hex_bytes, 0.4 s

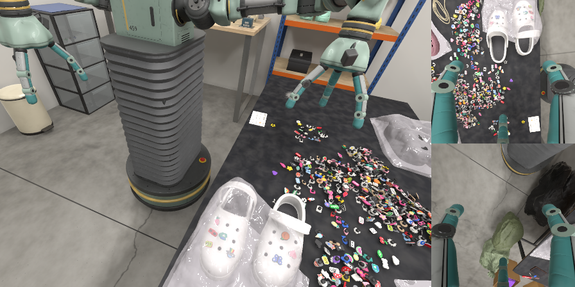R -408 256 509, 0 100 0, 93 0 -37, 142, tips 0 -82 147, 71 41 147, -71 41 147. L 272 239 437, -11 97 -21, -99 -12 -3, 142, tips 0 82 147, 71 -41 147, -71 -41 147. Camera 583, 5 64 77, 100 -7 0

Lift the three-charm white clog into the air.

8037FD7F980080080000080080080080080080080080080088D7789CD7D68027BD000800800800800800800800800800
